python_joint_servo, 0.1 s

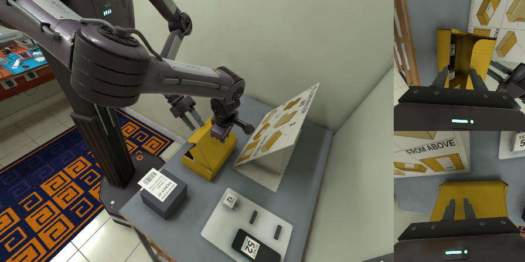R joints 81 25 -110 81 -49 -1 -16, 534 -57 145, 9 27 -96, -30 -91 -28, 21. L joints 30 33 -102 106 47 -52 -47, 411 -9 124, 73 -24 -64, 61 -20 77, 54. Torso joints 937. Base. Camera 541 -556 682, -16 67 -72, 96 28 5
right.servo_j([1.405, 0.432, -1.924, 1.412, -0.855, -0.026, -0.279])
right.gripper.move(0.021)
left.servo_j([0.530, 0.568, -1.776, 1.846, 0.812, -0.900, -0.825])
left.gripper.move(0.054)
torso.move(0.937)
base.move(0.000, 0.000, 0.000)

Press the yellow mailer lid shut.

right.servo_j([1.413, 0.442, -1.910, 1.480, -0.878, -0.057, -0.224])
left.servo_j([0.530, 0.568, -1.773, 1.845, 0.805, -0.902, -0.822])
